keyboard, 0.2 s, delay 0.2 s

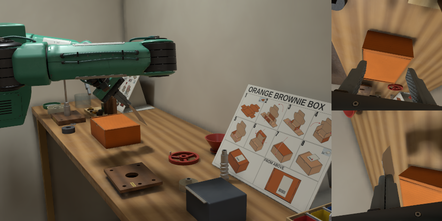R -153 331 1439, 61 72 34, -65 70 -31, 0. L -316 346 1761, 26 84 -47, 89 -1 46, 66. Base. Camera 521, -1 24 97, 100 3 0

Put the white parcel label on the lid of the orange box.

R> a25 f2 w47 l2
